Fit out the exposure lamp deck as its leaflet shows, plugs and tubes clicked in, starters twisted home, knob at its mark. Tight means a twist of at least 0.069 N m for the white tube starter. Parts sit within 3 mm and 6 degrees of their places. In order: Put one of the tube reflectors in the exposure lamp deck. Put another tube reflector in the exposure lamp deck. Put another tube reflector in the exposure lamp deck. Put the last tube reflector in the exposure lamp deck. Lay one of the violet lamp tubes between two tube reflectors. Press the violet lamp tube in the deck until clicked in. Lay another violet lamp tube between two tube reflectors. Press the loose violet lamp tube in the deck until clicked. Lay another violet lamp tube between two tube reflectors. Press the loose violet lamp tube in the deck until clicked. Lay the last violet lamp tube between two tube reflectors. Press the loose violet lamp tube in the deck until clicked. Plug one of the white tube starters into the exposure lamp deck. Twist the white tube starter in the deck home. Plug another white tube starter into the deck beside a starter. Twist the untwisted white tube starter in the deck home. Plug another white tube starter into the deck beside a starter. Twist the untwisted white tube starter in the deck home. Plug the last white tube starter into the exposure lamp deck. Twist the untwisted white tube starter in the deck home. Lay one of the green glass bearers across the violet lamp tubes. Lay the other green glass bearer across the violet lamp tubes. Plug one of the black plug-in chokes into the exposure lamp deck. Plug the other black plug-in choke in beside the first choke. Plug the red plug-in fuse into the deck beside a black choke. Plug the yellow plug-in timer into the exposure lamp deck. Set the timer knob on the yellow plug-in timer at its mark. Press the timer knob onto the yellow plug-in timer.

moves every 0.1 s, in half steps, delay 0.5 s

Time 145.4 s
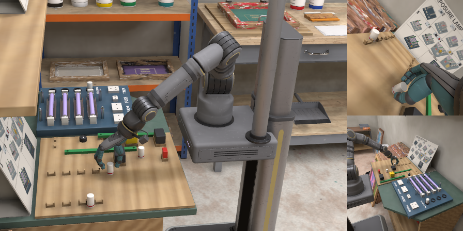C528 R466734603500600500402500483030t513518604i518561605m504561605e551647643

Rt500504500i500498500m500497500
R498496501t499500500i500499500m500499500
R497478503t500503499i499496499m500499499
R496454507500498500500t500508498i499494498m500498499
R490424518m500498499
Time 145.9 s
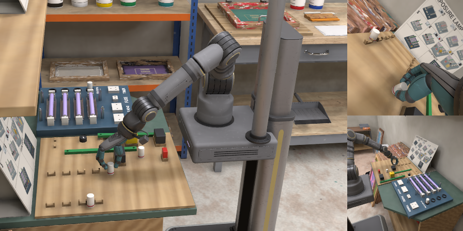C528 R466735603500600500402500483018t513522604i518553605m504554605e551647643

R481406536500496500500t501510498i500493498m500497499
R460412576501494498500t501509498
R441432614501490498500
R425458645500488500500m500497499
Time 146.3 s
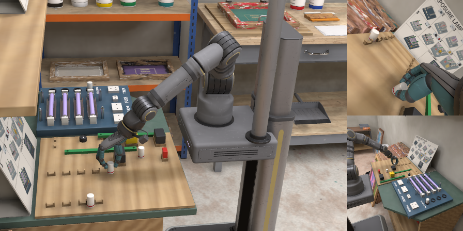C528 R466732604500600500402500482016t513523604i518552605m504552605e551646644

R419480659500486500500t501509497
R418492667500484500500t501511497i499493498m500496499
R421496671500484500500t502512496i499492497
R425496674500482500500i499491497
